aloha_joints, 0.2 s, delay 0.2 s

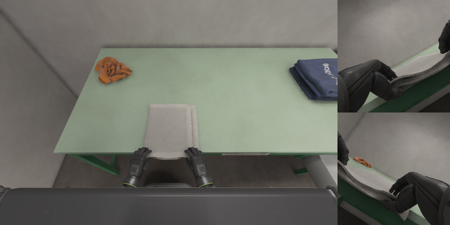R joints 2 47 -87 119 -81 -70 119, 282 -82 812, 64 31 -71, 74 0 67, 22, tips 13 20 105, 18 54 106, 3 55 106, -10 55 102, -24 55 92. L joints 4 48 -89 120 -81 -72 120, 281 87 812, 64 -31 -71, -74 0 -67, 23, tips 13 -20 105, 18 -55 106, 3 -56 105, -11 -56 102, -23 -55 92. Torso joints 754. Base. Head 0 57. Camera 121 0 1411, 54 0 -84, 0 -100 0
[0.076, 0.844, -1.560, 2.091, -1.414, -1.250, 2.095, 0.28, 0.013, -0.020, 0.105, 0.018, -0.055, 0.106, 0.003, -0.056, 0.105, -0.011, -0.056, 0.102, -0.023, -0.055, 0.092, 0.041, 0.824, -1.516, 2.084, -1.422, -1.226, 2.075, 0.27, 0.013, 0.020, 0.105, 0.018, 0.054, 0.106, 0.003, 0.055, 0.106, -0.010, 0.055, 0.102, -0.024, 0.055, 0.092, 0.754, 0.000, 0.000, 0.000, 0.000, 0.999]

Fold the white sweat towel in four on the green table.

[0.027, 0.846, -1.493, 2.101, -1.423, -1.210, 2.081, 0.08, 0.013, -0.027, 0.105, 0.018, -0.044, 0.106, 0.003, -0.047, 0.105, -0.011, -0.047, 0.103, -0.023, -0.047, 0.092, 0.040, 0.829, -1.505, 2.100, -1.414, -1.218, 2.062, 0.00, 0.013, 0.029, 0.105, 0.018, 0.043, 0.106, 0.003, 0.045, 0.106, -0.010, 0.046, 0.103, -0.023, 0.047, 0.092, 0.754, 0.000, 0.000, 0.000, 0.000, 0.999]
